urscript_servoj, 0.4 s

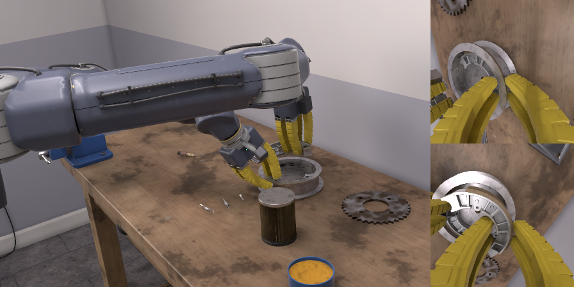R joints 89 42 -100 73 -118 86 -81, 736 -368 91, 16 -1 -99, 99 -4 16, 26. L joints 77 -21 -98 57 -144 71 -40, 625 -348 41, 43 -29 -85, -83 24 -50, 10. Camera -330 -960 616, 72 58 -38, 59 -80 -10
servoj([1.5590, 0.7314, -1.7436, 1.2677, -2.0544, 1.5037, -1.4091]) # right
rq_move(194) # right
servoj([1.3501, -0.3687, -1.7042, 0.9985, -2.5046, 1.2434, -0.6935]) # left
rq_move(231) # left

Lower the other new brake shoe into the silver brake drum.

servoj([1.5457, 0.7346, -1.7374, 1.2576, -2.0391, 1.4907, -1.4405]) # right
rq_move(216) # right
servoj([1.3477, -0.3710, -1.7054, 0.9936, -2.5045, 1.2397, -0.6963]) # left
rq_move(255) # left
